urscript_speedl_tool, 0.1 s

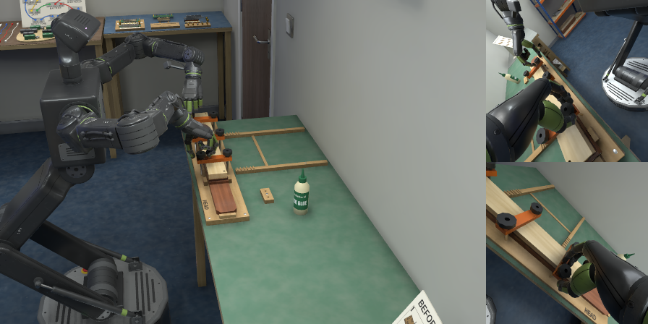R -141 814 1527, 0 100 0, 94 0 34, 37, tips 15 20 124, 24 73 125, 6 72 125, -10 40 66, -21 39 60. L -206 816 1842, 1 100 1, 5 -1 100, 23, tips 17 -28 124, 24 -63 125, 6 -68 125, -10 -42 56, -22 -41 51. Base. Camera 916, 0 48 87, 100 0 0

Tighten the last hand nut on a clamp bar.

speedl(in_tool([0.000, 0.000, 0.000, 0.00, 0.00, 0.00]), a=5) # right
rq_move(156) # right
set_thumb([0.000, 0.000, 0.000]) # right
set_index([0.000, 0.000, 0.000]) # right
set_middle([0.000, 0.000, 0.000]) # right
set_ring([0.000, 0.000, 0.000]) # right
set_little([0.000, 0.000, 0.000]) # right
speedl(in_tool([0.000, 0.000, 0.000, 0.03, -0.01, 2.23]), a=5) # left
rq_move(235) # left
set_thumb([0.000, 0.000, 0.000]) # left
set_index([0.000, 0.000, 0.000]) # left
set_middle([0.000, 0.000, 0.000]) # left
set_ring([0.000, 0.000, 0.000]) # left
set_little([0.000, 0.000, 0.000]) # left
set_base([0.000, 0.000, 0.00])
